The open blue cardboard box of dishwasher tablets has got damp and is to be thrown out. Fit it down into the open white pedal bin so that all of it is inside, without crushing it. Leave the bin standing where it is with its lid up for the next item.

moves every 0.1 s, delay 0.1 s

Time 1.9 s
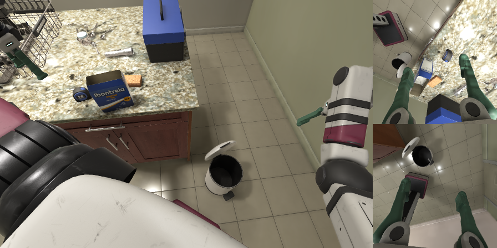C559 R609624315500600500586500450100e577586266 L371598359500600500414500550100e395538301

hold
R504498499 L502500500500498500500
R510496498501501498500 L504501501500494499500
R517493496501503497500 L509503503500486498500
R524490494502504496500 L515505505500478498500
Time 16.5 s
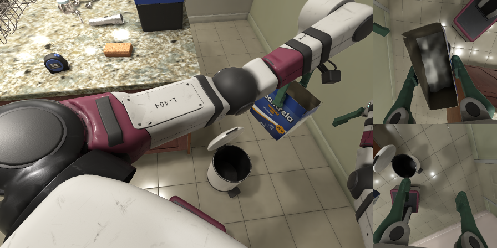C559 R631615309513599505579492439100e588581261 L575597328514597483412504452071e520558301

R499522499e500523499 L499521500e500521500
R500521499e500522500 L499519499e500520500
R500521499e500521500 L499519499e500520500
R499519499e500521500 L499517499e500519500
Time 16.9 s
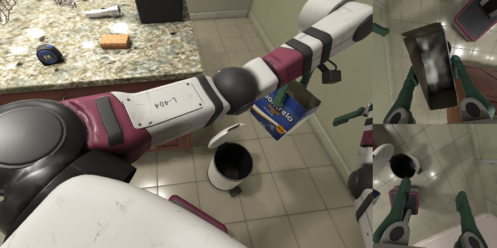C559 R631615309513599505579492439100e588581261 L575597328514597483412504452071e520558301

R499518499e500521500 L499517499e500518500
R499519500e500521500 L499517500e500518500
R499520500e500521500 L499519500e500519500
R499519500e500520500 L499517500e500519500
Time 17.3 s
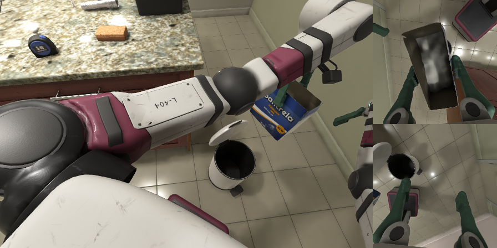C559 R631615309513599505579492439100e588581261 L575597328514597483412504453071e520558301

R500519499e500520500 L499517499e500519500
R500519499e500520500 L499517499e501518500
R499519499e500520500 L499517499e501518500
R499518499e500520500 L500516499e501518500
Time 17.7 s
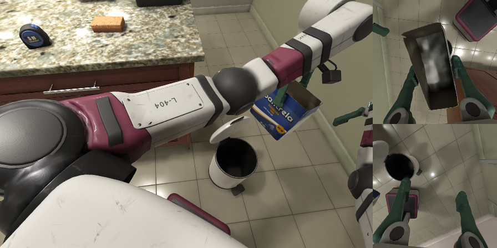C559 R631615309513599505579492439100e588581261 L575597328514597483412504452071e520558301

R499519499e500521500 L500517499e501518500
R500519500e500520500 L499518500e500519500
R500519500e500520500 L499518500e500519500
R500519500e500521500 L499517500e500519500
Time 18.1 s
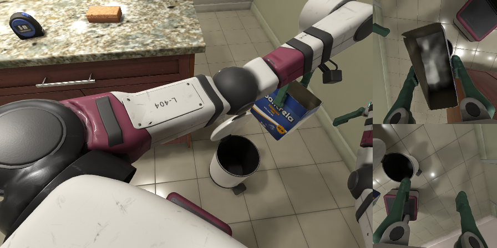C559 R631615309513599505579492439100e588581261 L575597328514597483412504453071e520558301

R499519499e500522500 L499518499e500520500
R499519499e500521500 L499518499e500519500
R500517499e500519500 L499515499e500517500
R500514499e501518500 L499512500e501515501
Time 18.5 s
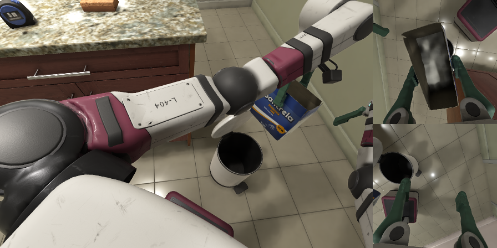C559 R631615309513599505579492439100e588581261 L575597328514597483412504453071e520558301

R499510499e501515501 L499509500e501512501
R499507500e500510500 L499506500e501509500
R500504500 L500502499
hold
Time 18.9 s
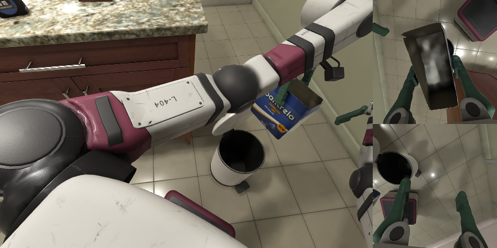C559 R631613309513599505579492439100e589580261 L575595328514597483412504452071e520557301

R499499499 L499498499
hold
hold
hold
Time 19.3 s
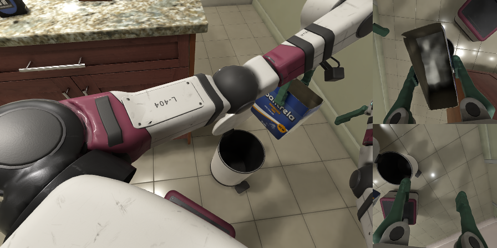C559 R631613309513599505579492439100e589580261 L575595328514597483412504453071e520558301

R500501500 L500500500
R500505499e500506500 L500503500e501503500
R499509499e500511500 L499507499e501508500
R499513499e500515500 L499511499e500513500
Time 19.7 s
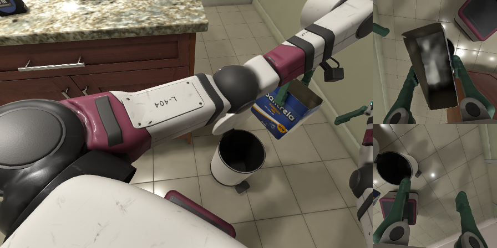C559 R631613309513599505579492439100e589580262 L575595328514597483412504453071e520556301

R500516500e500518500 L500514500e500516500
R500520500e500522500 L499518500e500520500
R500523500e499523500 L499522500e500522500
R499526500e498524499 L499525500e500523499
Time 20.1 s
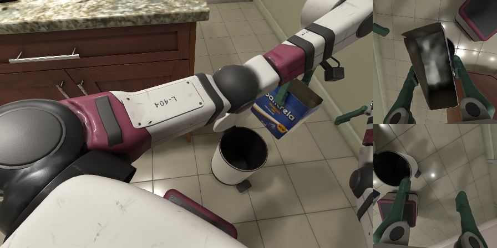C559 R631613309513599505579492439100e589579261 L575595328514597483412504452071e520556301

R499524499e499523499 L500522499e500521499
R500522499e500522499 L500520499e500520499
R500520499e500521500 L499518499e500519500
R500519500e500520500 L499517500e500518500
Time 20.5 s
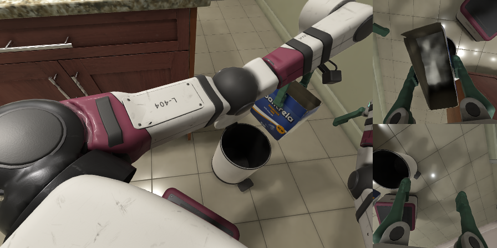C559 R631615309513599505579492439100e588580261 L575597328514597483412504452071e520557301

R499519500e500521500 L499517500e500518500
R499518500e500521500 L499516500e500518500
R500519499e500521500 L499518499e500519500
R500519499e500520500 L500517499e500519500
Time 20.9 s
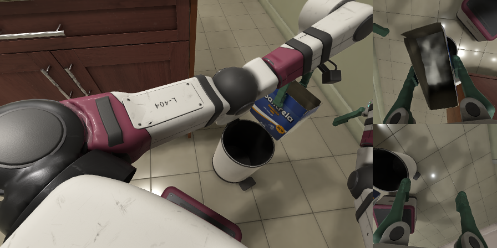C559 R631615309513599505579492439100e588580261 L575597328514597483412504453071e520557301

R500519499e500520500 L500517499e501518500
R500518500e500520500 L500516500e501517500
R499519500e500521500 L499518500e500519500
R499519500e500521500 L499517500e500519500
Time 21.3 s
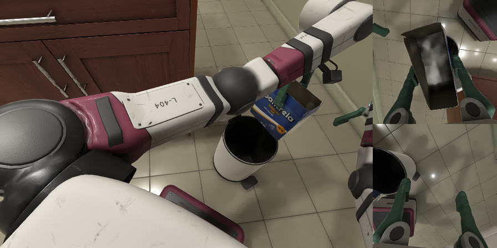C559 R631615309513599505579492439100e589580261 L575597328514597483412504453071e520557301

R500520500e500521500 L499518500e500519500
R500520499e500521500 L499519500e500520500
R500519499e500521499 L499518500e500519500
R500519500e500520500 L500517499e501518500
